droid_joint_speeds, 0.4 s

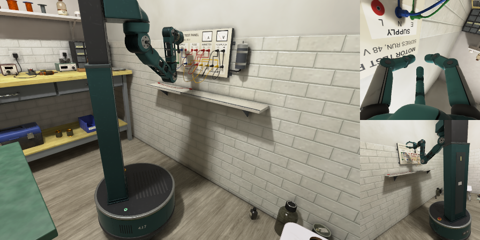R joints -39 48 141 2 -110 -72, 401 386 1195, 20 98 4, -91 17 37, 25, tips 0 -21 152, 18 10 153, -18 10 152. Torso joints 518. Base. Camera -40 -1054 1133, 30 88 -37, 95 -32 1

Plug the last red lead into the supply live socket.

[-0.77, -0.22, -0.24, -0.46, 0.08, 1.53, 0.83, 0.000, 0.000, 0.000, 0.000, 0.000, 0.000, 0.000, 0.000, 0.000, 0.000, 0.000, 0.000, 0.000]
